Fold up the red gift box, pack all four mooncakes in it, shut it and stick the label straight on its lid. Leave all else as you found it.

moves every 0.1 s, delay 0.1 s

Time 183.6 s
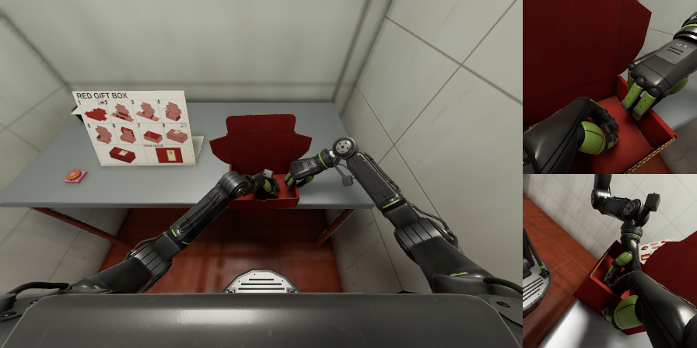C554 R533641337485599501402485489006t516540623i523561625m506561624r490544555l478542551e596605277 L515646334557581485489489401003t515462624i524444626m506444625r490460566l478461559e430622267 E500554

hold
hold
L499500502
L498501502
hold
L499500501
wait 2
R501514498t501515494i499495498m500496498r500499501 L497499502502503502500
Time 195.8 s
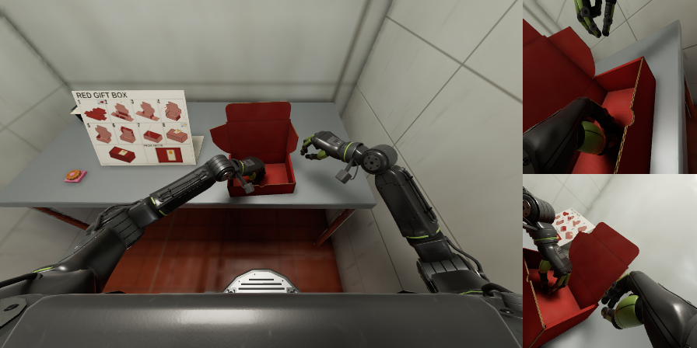C554 R540613356466586537442450564002t515538624i524555625m506555626r490540566l479539559e602610261 L499647350512598512428517433002t515462625i524444626m506444625r490460566l478461559e415605284 E500554

R495501528503497502500
R492498522503498502500 L501517494t508512502
R486494509502500502500
R479490498501502501500
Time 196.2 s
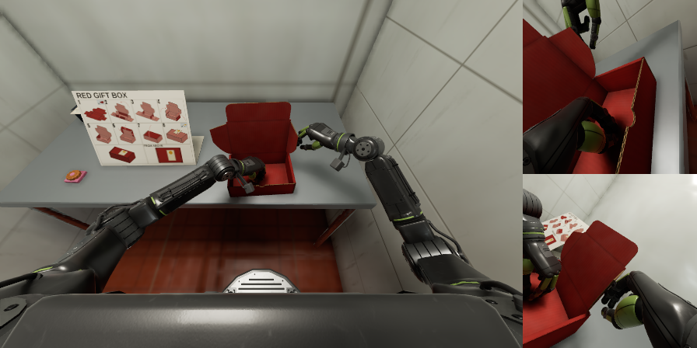C554 R536612365462584539442446560002t515538624i524555625m506555626r490540566l479539559e598610269 L499647350512598512428517433003t515462625i524444626m506444625r490460566l478461559e415605283 E500554

R474489495500504500500
R471491499500505500500i500501501
R471495507500504500500
R474500514500503500500 Lt508512502
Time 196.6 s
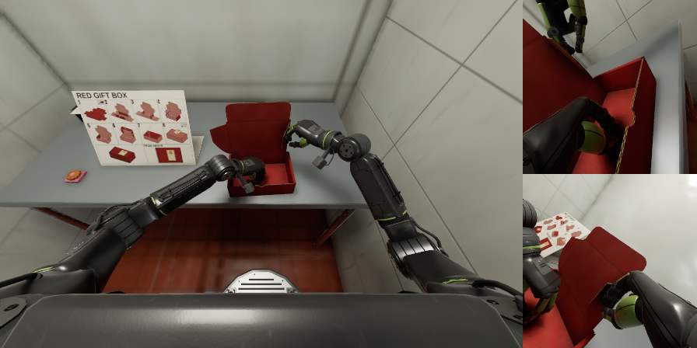C554 R524609366464584541445445564001t515538624i524556626m506553625r490540566l479539559e590612272 L498647351512599512428517433002t515462624i524444626m506444625r490460566l478461559e415605284 E500554

R479505519500503500500 L501517494
R484507521500503500500m500503501
R490507518500502500500
R495505514m500504501 L501516494
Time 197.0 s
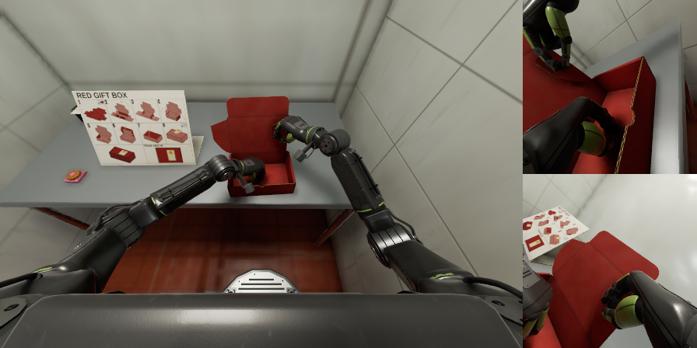C554 R517611374466584543448445566001t515538624i524556626m506553625r490540566l479539559e582613278 L499647350512599512428517433002t515462623i524444626m506444625r490460566l478461559e415605284 E500554

R498503508
hold
Rm501505502
hold
R500501501m501505502 Lt507512504
R499504506m500505502
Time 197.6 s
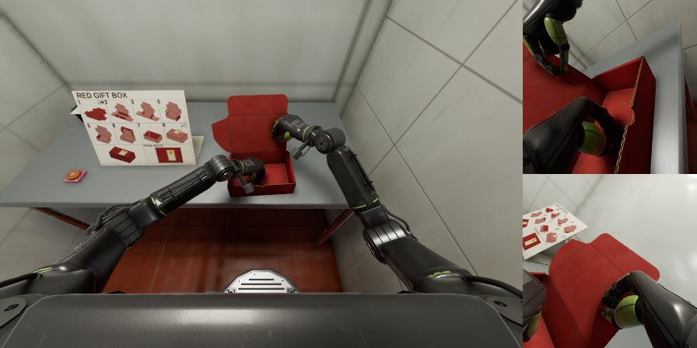C554 R516612376466584543448445566002t515538624i524556626m506554625r490540566l479539559e580612279 L498647350512599512428517433002t515462623i524444626m506444625r490460566l478461559e415605284 E500554

R499507508m500505502
R504504501
R510497490499499500500
R521489477500498500500
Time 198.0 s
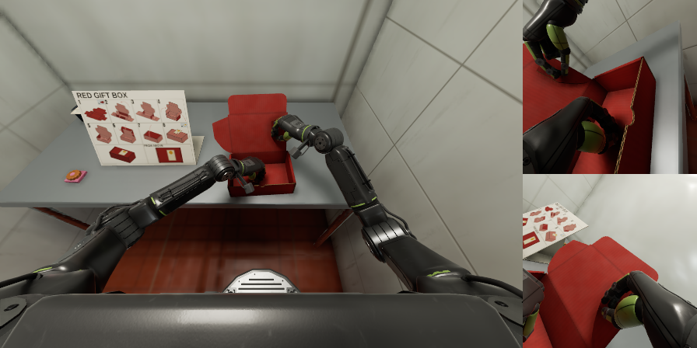C554 R517613376466584543448445565003t515538624i524556626m506557626r490540566l479539559e582612279 L499647350512598512428517433001t515461624i524444626m506444625r490460566l478461559e415605284 E500554

R530484470500497500500
R538487477499497500500e533495482
R542493488499496499500m500500501e531490486 Lt507513502
R536502484498495498500m500498499
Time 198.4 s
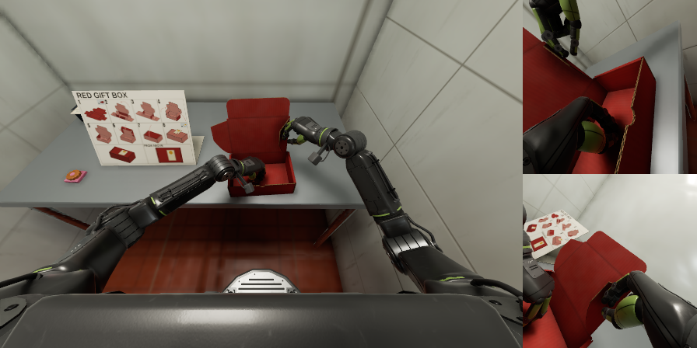C554 R530608367465584541445446564004t515538624i524556626m507559627r490540566l479539559e595610271 L498647350512598512428517433001t515461624i524444626m506444625r490460566l478461559e415605284 E500554

R526508475496495497500m500497499 Lt507514502
R515510472495495496500m500497499
R507508475496496496500
R503505486
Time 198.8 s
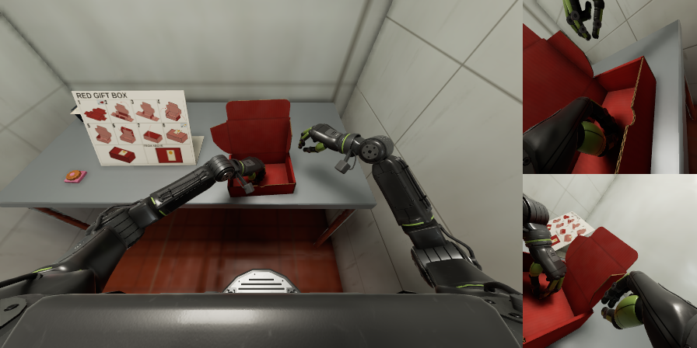C554 R540611356466588534438452562003t515538624i524556626m507556626r490540566l479539559e604608263 L498647350512599512428517433002t515462623i524444626m506444625r490460566l478461559e415605284 E500554

R501501496
Lt506513504
hold
Lt506512504
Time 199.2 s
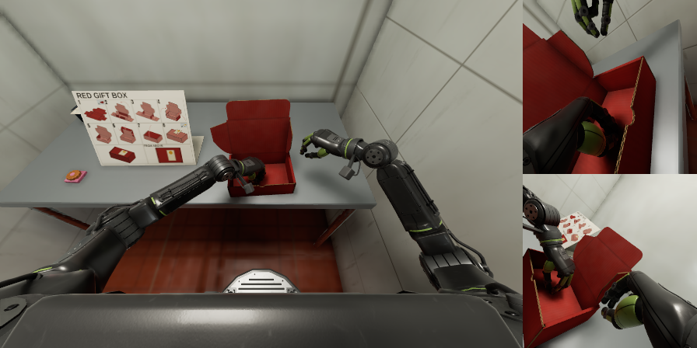C554 R541612354467588533437453562002t515538624i524556626m506555626r490540566l479539559e605607262 L499647350512598512428517433002t515462624i524444626m506444625r490460566l478461559e415605284 E500554

hold
hold
R501501501 Lt507513503
hold
hold
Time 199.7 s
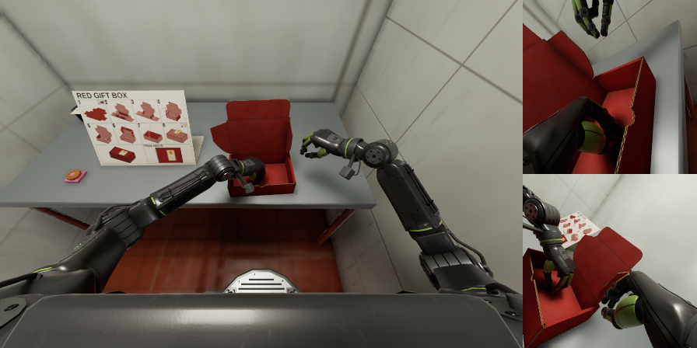C554 R541612354467588533437453562002t515538624i524556626m506555626r490540566l479539559e605607262 L499647350512598512428517433002t515461624i524444626m506444625r490460566l478461559e415605284 E500554

hold
R496503495499501499500 L499494494498498500500
R492507489498502498500 L496471494499496500500
R485508482496501496500 L491452499503493497500t501505501
R478507477494500494500 L484449498504492496500t495493498
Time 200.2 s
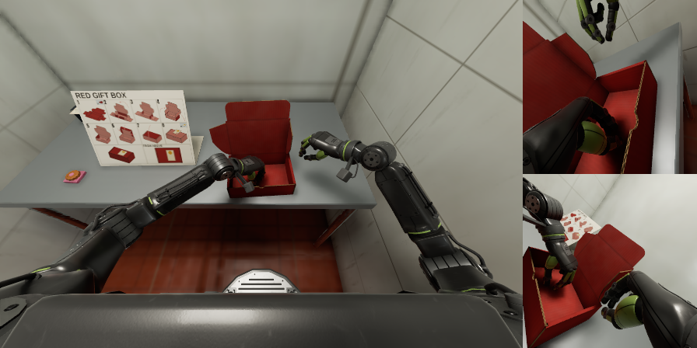C554 R538615350469590531437456564002t515538624i524556626m506555626r490540566l479539559e604609259 L497639348512599512431517430014t522473627i524444626m506444625r490460566l478461559e412603282 E500554

R469507483494500493500 L472460495504495496500t494490498
R463508492494500494500 L460471493505500495500t496492498
R459508499493500494500 L452479492505504495500t498496499
R458509503494500494500 L449482492505506495500t499498499
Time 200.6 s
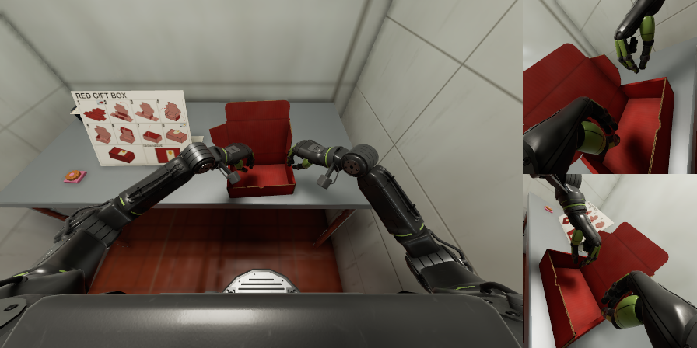C554 R525619344478595523434468568002t515538624i524556626m506555626r490540566l479539559e595612267 L484623347518596520435527428004t516464625i524444626m506444625r490460566l478461559e396597275 E500554

R462514506495500494500 L449485496505506495500
R468521508495499495500 L450487502505506495500
R474528512496498496500 L451489509504506495500
R480534514497498497500 L454490514504506495500
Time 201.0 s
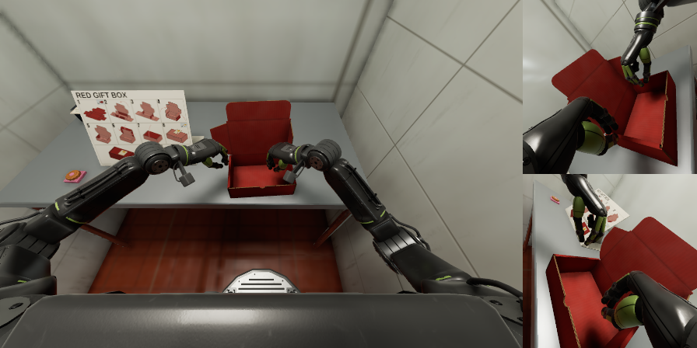C554 R510627347486598514431480569002t515538624i524556626m506555626r490540566l479539559e582613276 L462617347527593525431537437003t515462624i524444626m506444625r490460566l478461559e381584264 E500554

R486538512498498498500 L467492512503504496500
R492540508499499499500 L482495506502503498500
R497534504 L494497501
R500525501
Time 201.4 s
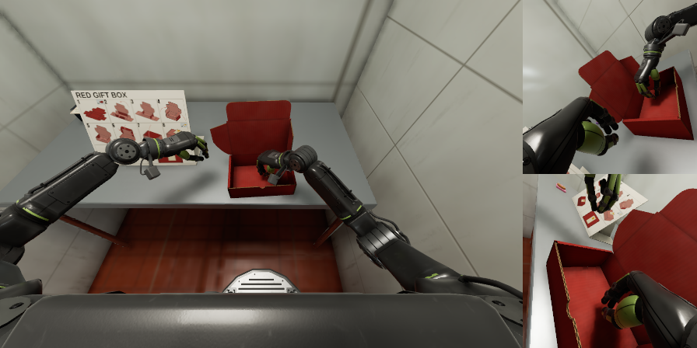C554 R504644352489599510429485568002t515538624i524556626m506555626r490540566l479539559e577615276 L450615351533591527430542442003t515462624i524444626m506444625r490460566l478461559e379581261 E500554

R501515499
R502511498
R502512499
R501512500499500499500
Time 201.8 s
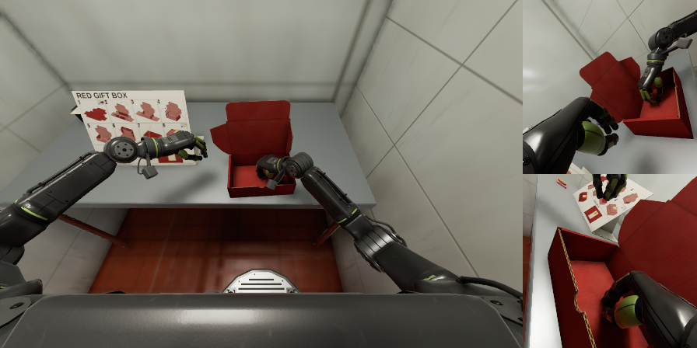C554 R503647354488599512429483568000t515540623i524556626m506555626r490540566l479539559e576616276 L449614352533591527430542443003t515462624i524444626m506444625r490460566l478461559e379582263 E500554

Rt500497501
hold
hold
Rt499497502
Rt499496502 L501500501
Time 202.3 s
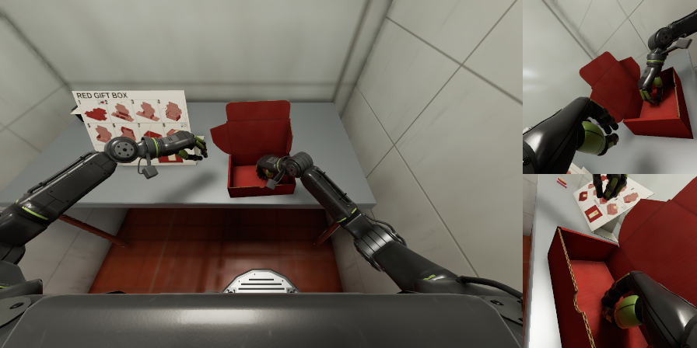C554 R503647354489599512429484568001t515540624i524556626m506555626r490540566l479539559e576616277 L449614352533591527430542443003t515462624i524444626m506444625r490460566l478461559e379581263 E500554

hold
R501512499 L501501501
hold
Rt499495501 L501500501
hold
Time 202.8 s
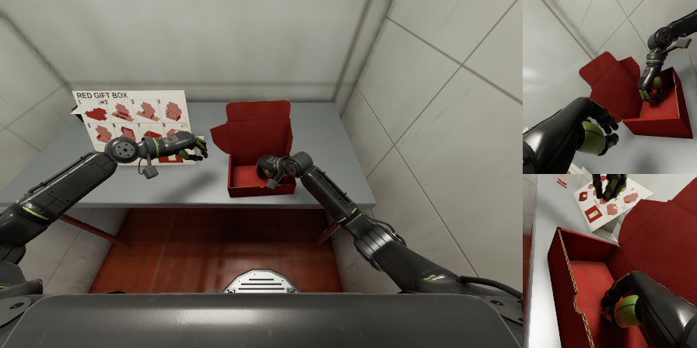C554 R503647354489599512429484568001t515539624i524556626m506555626r490540566l479539559e576616277 L449614352533591527430542443003t515462624i524444626m506444625r490460566l478461559e379582263 E500554

L497500512501498498500t500499500
R502513499 L491500532504495495500
R502514499 L489500546506493494500
L492502549506493494500
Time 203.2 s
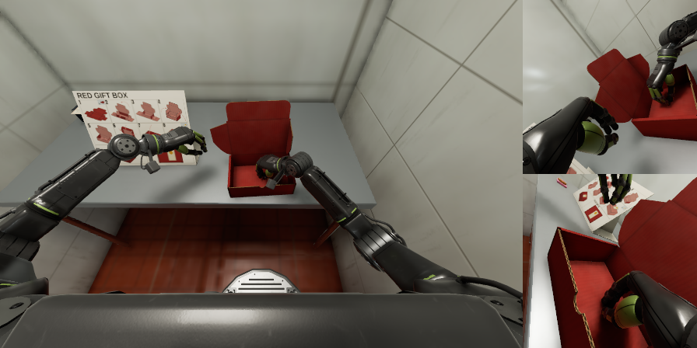C554 R503647354488599512429484568002t515539624i524556626m506555626r490540566l479539559e576616277 L447614364536587533436549441002t515462624i524444626m506444625r490460566l478461559e384587268 E500554

R502515499t500495502 L502506547504495496500
L516511542502497498500e528511531
L525513528501497500500
L526512508500495501500
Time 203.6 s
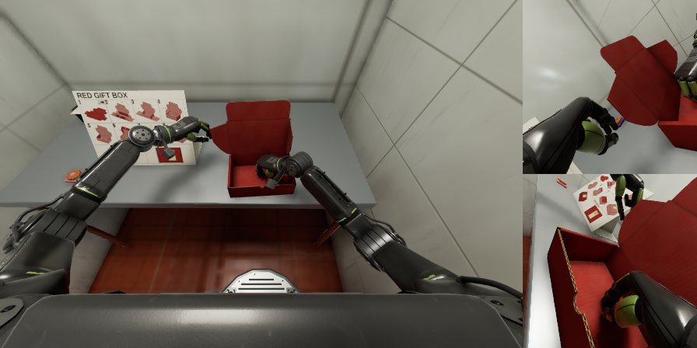C554 R503647354488599512429484568001t515539625i524556626m506555626r490540566l479539559e575616277 L452618381538584539442554439002t515461624i524444626m506444625r490460566l478461559e395592279 E500554

Rt499494501 L518506489500494501500
L508498476501495500500
L505492470501496500500
L509490470500496500500
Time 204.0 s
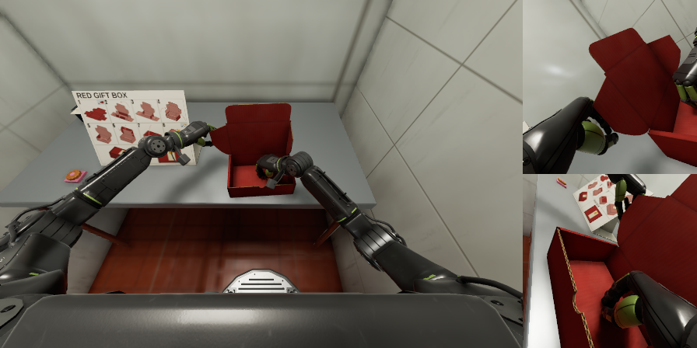C554 R503647354488599512429484568002t515539624i524556626m506555626r490540566l479539559e576616277 L457618372534584542446554435002t515461624i524444626m506444625r490460566l478461559e389590273 E500554

Rt499494502 L516487473499496499500i500500499
Rt499494502 L521484477499496499500
L527483484500496500500
L532485493500495500500t502498500
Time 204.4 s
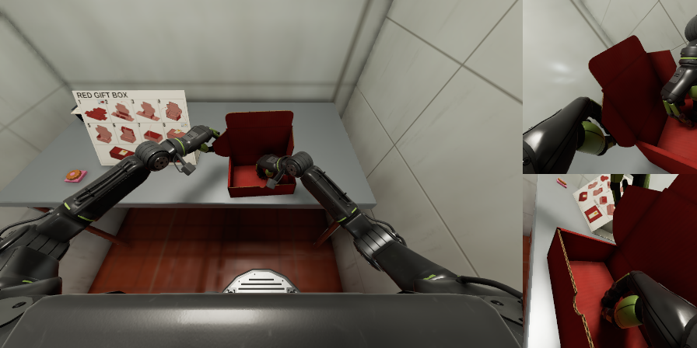C554 R503647354489599512429484568002t515538624i524556626m506555626r490540566l479539559e576616277 L465612362532584544451554432002t514462624i523446624m506444625r490460566l478461559e389594268 E500554

L534489502500495500500
L536494510499497499500i502494503
L534501517499497499500i502491504
Rt505498501 L531507521499497499500i503489505
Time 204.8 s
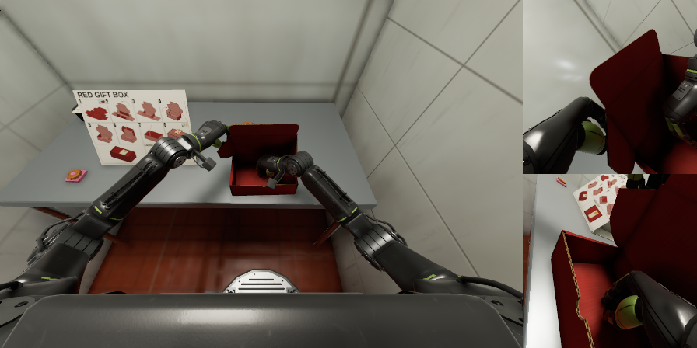C554 R505646354490599512429484568006t506534625i524556626m506555626r490540566l479539559e577615277 L476609366529584546456555429000t513463625i522451623m506444625r490460566l478461559e402602275 E500554

Rt510500501 L525511523t503498499i503489504
Rt512499501 L515514524499498500500t507498499i500499500
Rt515498502 L511515519500499501500t508498500i499503499
Rt517498502 L508515512t508498500
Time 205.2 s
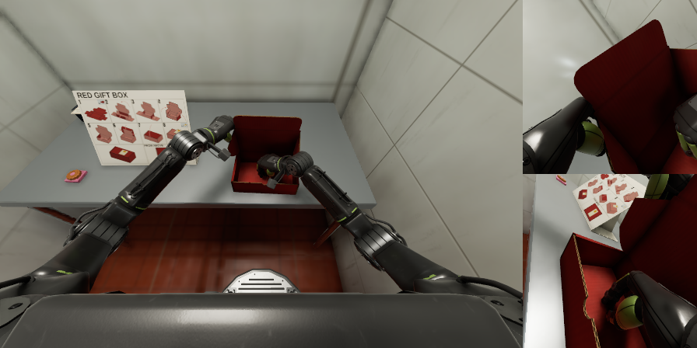C554 R504647355490599513429484568003t505537623i524556626m506555626r490540566l479539559e576616277 L480612376529584547458555428003t512462624i524443626m506444625r490460566l478461559e409603281 E500554

Rt519499502 L502507499500500501500t508498500
Rt520499502 L495496482500501501500
Rt521499501 L486487472500501501500
Rt521499501 L477483469500502500500t506500501
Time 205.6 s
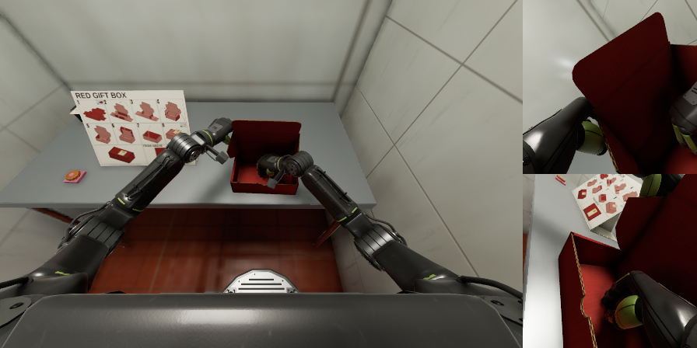C554 R504647354490599513429484568002t513538624i524556626m506555626r490540566l479539559e575615276 L476611369529584547456555429001t515460624i524444626m506444625r490460566l478461559e402603276 E500554

Rt517499500 L468488473499503500500
L459496482499504501500t504501501
Rt507494502 L460504482497504502500t502502500
Rt505492503 L467509472496504503500t499502500
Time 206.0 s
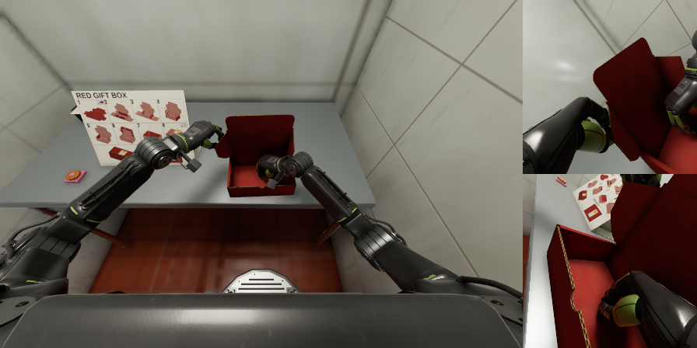C554 R504647354489599512429484568000t525543623i524556626m506555626r490540566l479539559e576616277 L461608360530585543452553430001t520461625i524444626m506444625r490460566l478461559e386592266 E500554

Rt504491503 L477510468496504503500t496501500
Rt500490503 L485509473496503502500t495500500
Rt501489503 L491506483497502502500
Rt500488503 L496503493498501501500
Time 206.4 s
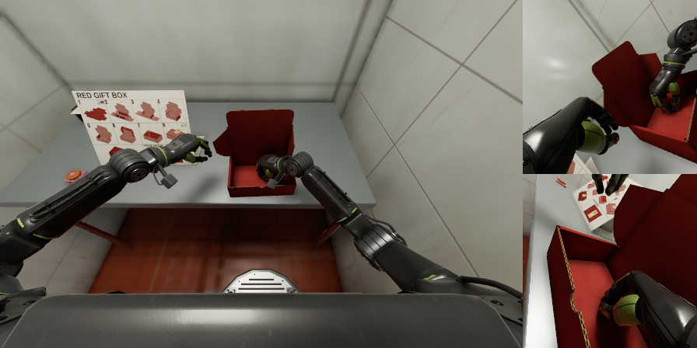C554 R504647354488599512429483568000t523543623i524556626m506555626r490540566l479539559e576616277 L453612348529588538447548430002t516462625i524444626m506444625r490460566l478461559e378583256 E500554

Rt498487503
Rt497486503
Rt495486503
Rt493486503 L500502510502501499500
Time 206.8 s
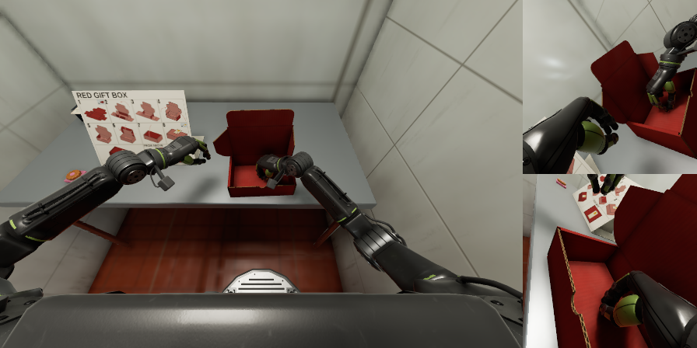C554 R503647354488599512429483568000t521541623i524556626m506555626r490540566l479539559e576616277 L453613347529588537446547430002t515462624i524444626m506444625r490460566l478461559e377583256 E500554

R502515497t493485503 L499506526505502496500
R503516498t493485503 L505507531505502496500
Rt493484503 L516504520503500498500
Rt492484503 L525500507502499499500
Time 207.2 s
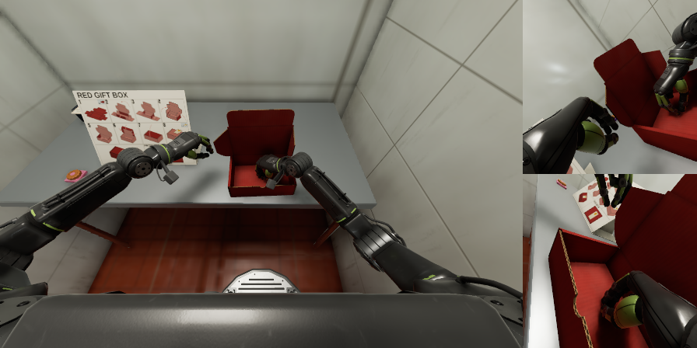C554 R503647354488599512429483568000t519540623i524556626m506555626r490540566l479539559e576616277 L456615357534584542447553434002t515462624i524445626m506444625r490460566l478461559e382587263 E500554

Rt491484503 L528497499501498500500
L530495497500497500500
Rt491484504 L530493498500497500500
Rt491484504 L529492503500497500500
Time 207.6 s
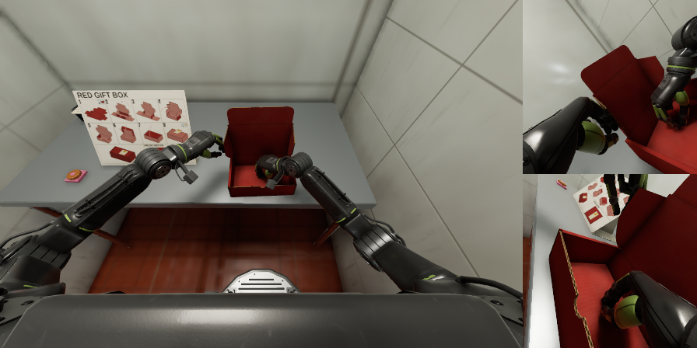C554 R503647354487599512429483568000t517540623i524556626m506555626r490540566l479539559e576616277 L468613357533584544450554433001t515462624i523446625m506444625r490460566l478461559e391598265 E500554

Rt490484503 L528492509500496500500i501498500
L525493516500496500500i501497500
Rt490483502 L522496523500496500500
Rt490483502 L518501527500497500500i500499500
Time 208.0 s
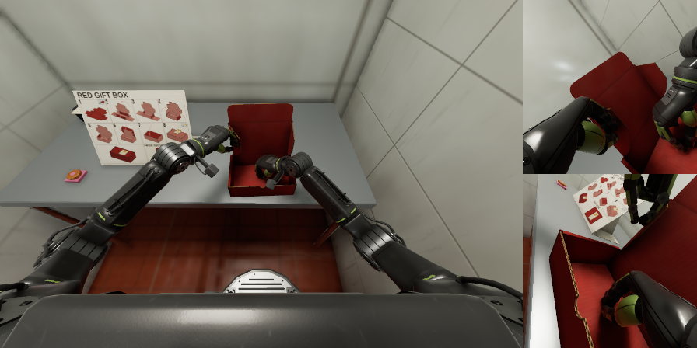C554 R503647354487599512429483568000t517540624i524556626m506555626r490540566l479539559e576616277 L478610363530584546454555430001t515462625i524444625m506447624r490460566l478461559e402605273 E500554

Rt490483502 L515505529500497500500i500501500
Rt489482502 L511509527m501497502
L507510523m501496502
L503508516
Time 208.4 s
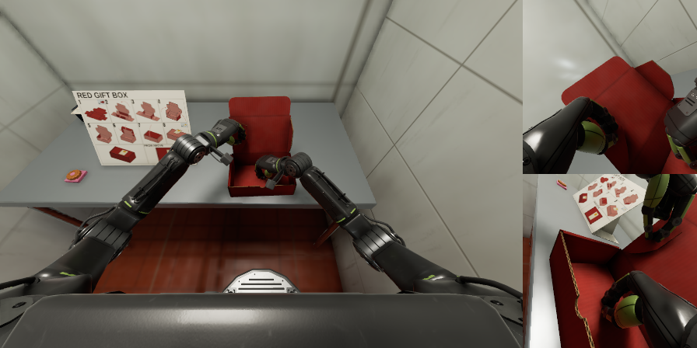C554 R502647354487598512429483568000t516540623i524556626m506555626r490540566l479539559e575616277 L483613373529584546456555429001t515462625i524445625m507446625r490460566l478461559e410606280 E500554

L500505508m500496501
Rt489482503 L494500494m500495502
L487492479499501501500
Rt489481503 L479486472500502501500m500497502
